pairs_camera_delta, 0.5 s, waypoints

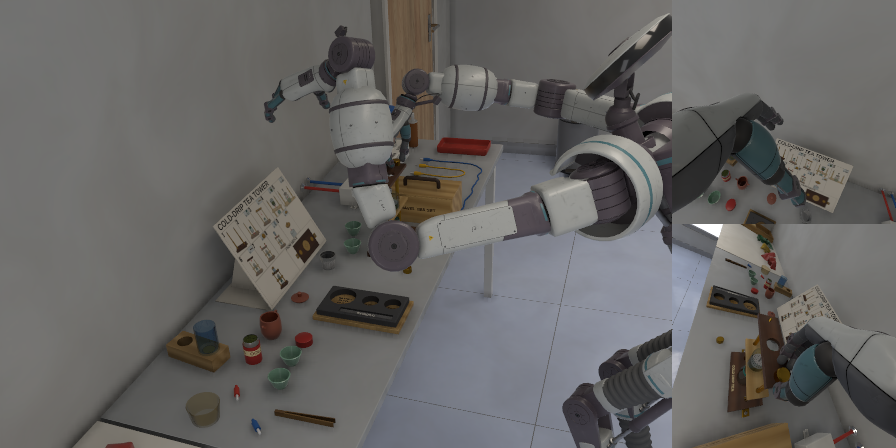R 192 -210 2305, 8 88 47, -79 34 -51, 34, tips 21 31 153, 34 85 154, 9 85 155. L -96 -297 1822, -6 40 92, 98 -17 14, 119, tips 21 14 152, 30 -130 154, 6 -130 154. Base. Camera 1189, -8 -88 -47

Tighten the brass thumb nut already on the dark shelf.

R: position x=+1 y=+2 z=+1 rotation rx=+0.3 ry=+3.0 rz=+1.6 grip=-11 thumb thumb_x=+0 thumb_y=+6 thumb_z=+0 index index_x=+0 index_y=-4 index_z=+0 middle middle_x=+0 middle_y=-6 middle_z=+0 | L: position x=+0 y=+0 z=+0 thumb thumb_x=+0 thumb_y=+0 thumb_z=+0 index index_x=+0 index_y=+0 index_z=+0 middle middle_x=+0 middle_y=+0 middle_z=+0 | base forward=+0 left=+0 turn_left=+0.0
